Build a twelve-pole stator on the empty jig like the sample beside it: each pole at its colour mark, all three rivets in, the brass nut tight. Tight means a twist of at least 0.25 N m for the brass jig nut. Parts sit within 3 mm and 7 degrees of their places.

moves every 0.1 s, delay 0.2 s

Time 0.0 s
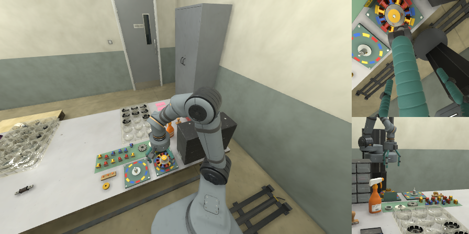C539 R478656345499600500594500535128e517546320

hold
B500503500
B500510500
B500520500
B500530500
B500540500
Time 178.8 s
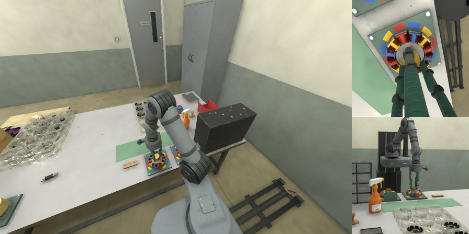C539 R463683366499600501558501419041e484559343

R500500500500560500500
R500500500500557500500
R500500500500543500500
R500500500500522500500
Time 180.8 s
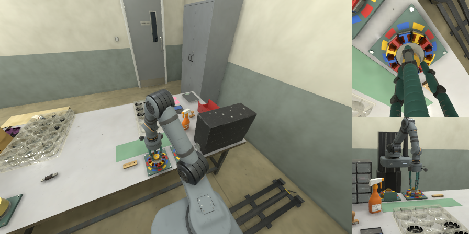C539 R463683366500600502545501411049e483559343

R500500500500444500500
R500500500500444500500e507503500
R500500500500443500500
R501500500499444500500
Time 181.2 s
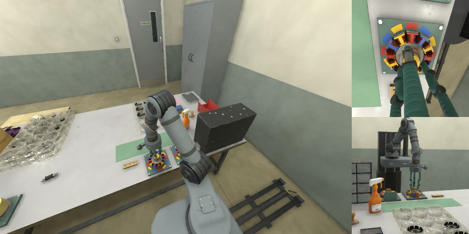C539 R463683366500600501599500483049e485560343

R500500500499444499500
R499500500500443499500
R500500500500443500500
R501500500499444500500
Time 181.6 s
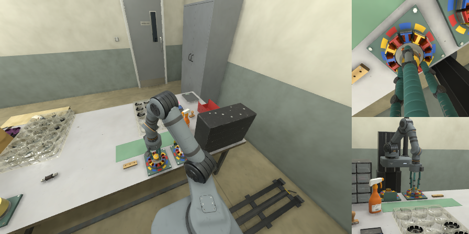C539 R463683366500600501585499553049e486560343

R500500500499444499500
R499500500500443499500
R500500500500444500500
R500500500499444500500
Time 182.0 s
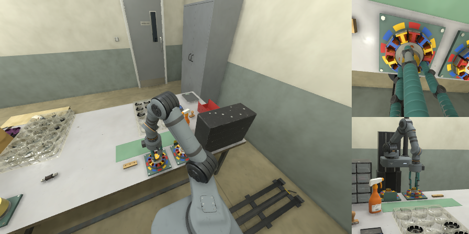C539 R463683366500600501517499599049e487561343

R500500500499443499500
R500501500500443499500
R500501500500444500500
R500500500500444500500
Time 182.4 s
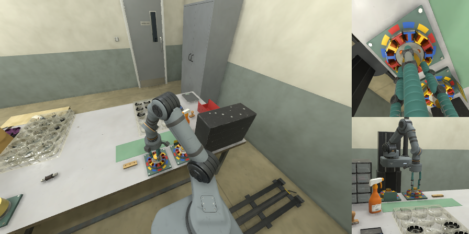C539 R463683366500600501439499579049e488562343

R501499500500444499500
R500500500500446499500
R499500500499452500500
R500500500499470500500
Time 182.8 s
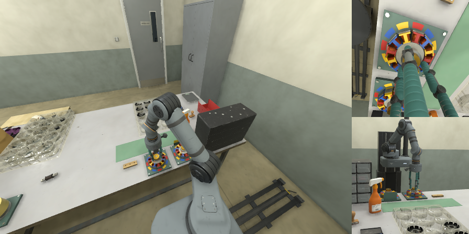C539 R463683366500600501400500507049e489562342

R500500500500489500500
R500500500
hold
R500500500500500500460
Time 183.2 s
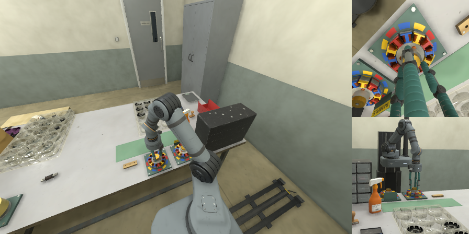C539 R463683366500600501408500462049e489562343

R500500500500500500460
R500500500500500500460
R500500500500500500460
R501500500500500500490
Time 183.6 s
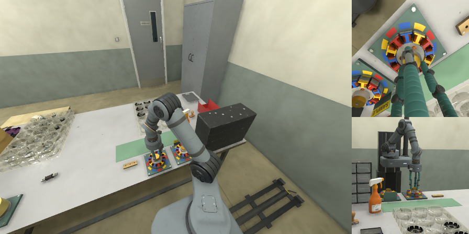C539 R463683366500600501408500461042e489562343

R501500500500500500490
R501500500500504500490
R501500500500522500500
R501500500500542500500
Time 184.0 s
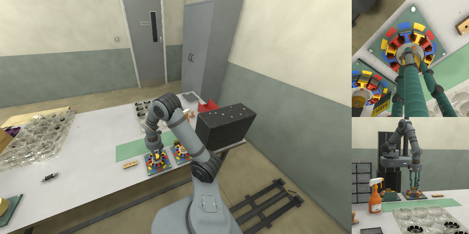C539 R463683366500600501408500462041e489562343

R501500500500554500500
R501500500500558500500
R501500500501558500500
R501500500501558501500
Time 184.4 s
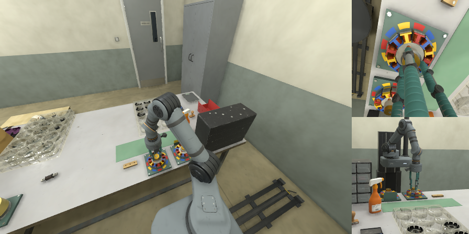C539 R463683366500600501403500523041e489562343

R501500500501559501500
R501500500500559500500e501501500
R501500500500559500500
R501500500500559501500
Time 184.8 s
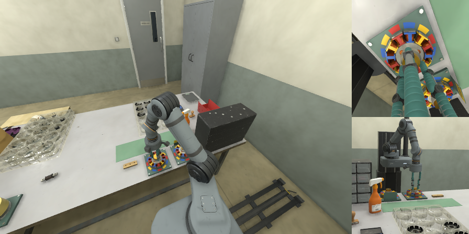C539 R463683366500600501455499589041e488561343

R501500500500559501500
R501500500500559501500
R501500500501558500500
R501500500501558500500
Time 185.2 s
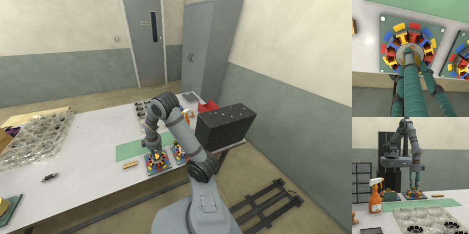C539 R463683366500600501539499592041e487561343

R501500500501558500500
R501500500501559501500
R501500500501559501500
R501500500501559500500
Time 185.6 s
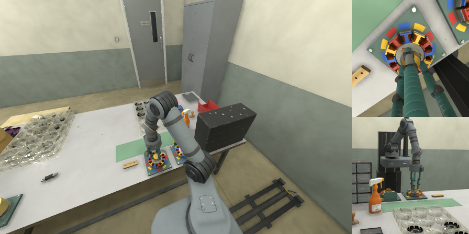C539 R463683366500600501595499530041e486560343

R501500500500558500500
R501500500500558500500
R501500500501557500500
R500500500501553500500
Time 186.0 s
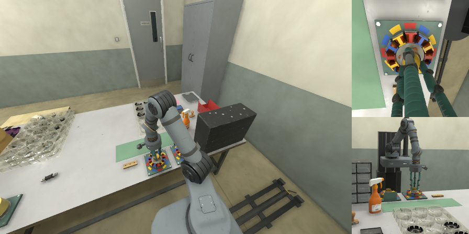C539 R463684366500600501585500447041e485560343

R500500500501543500500
R500500500501533500500
R500500500501529500500
R500500500501530500500
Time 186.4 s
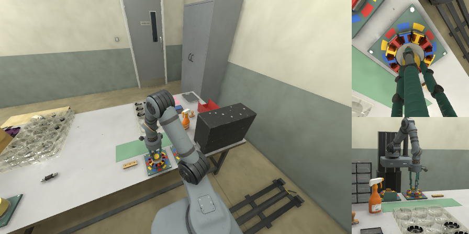C539 R463684366500600501531501405041e483559344

R500500500501531500500
R500500500500531500500
R500500500500531500500
R500500500500528500500
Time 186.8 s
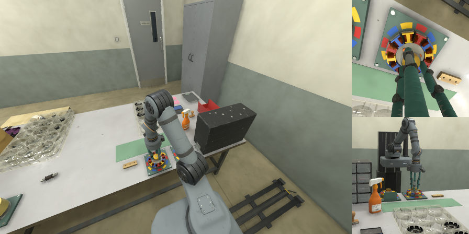C539 R463684366500600501490501400041e482559343

R500500500500520500500
hold
hold
hold
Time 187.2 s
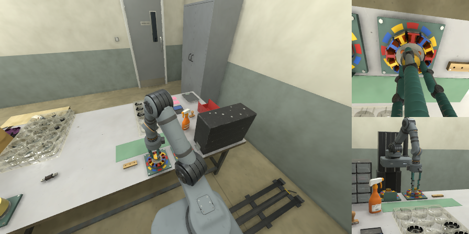C539 R463684366500600501463501407041e481559343

R500500500500504500513
hold
hold
hold
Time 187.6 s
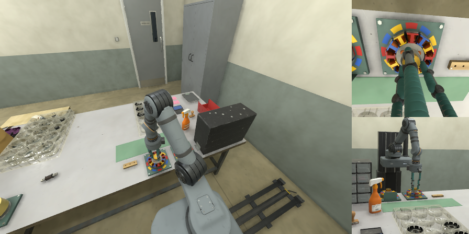C539 R463684366500600501460501408045e482559343

hold
hold
R500496500501500500540
R500490500500500500540
R500482500500500500540
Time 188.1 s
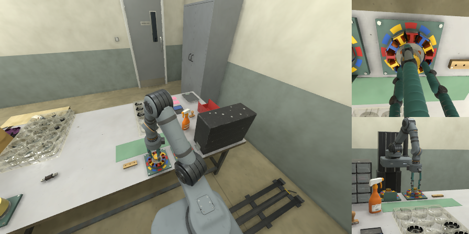C539 R463684366500600501459501409054e481559343

R500474501500500500540
R500473500500500500535
R500478500
R500486500
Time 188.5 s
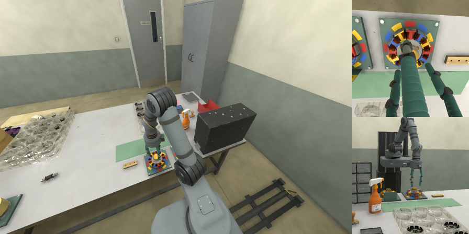C539 R463675366500600501459501409078e485555339

hold
hold
hold
R500500500
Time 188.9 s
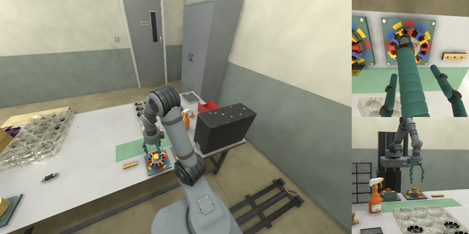C539 R463670366500600501459501409100e488551336

hold
hold
hold
hold
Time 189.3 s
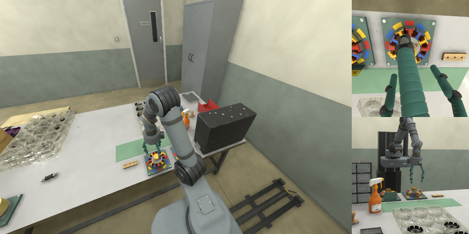C539 R463670366500600501459501409100e488552336

hold
hold
hold
hold
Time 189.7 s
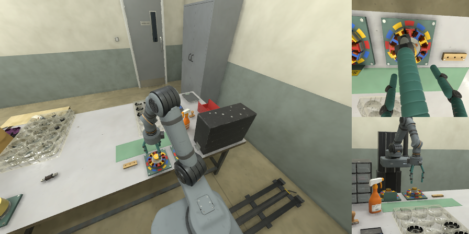C539 R463670366500600501459501409100e488552336

done
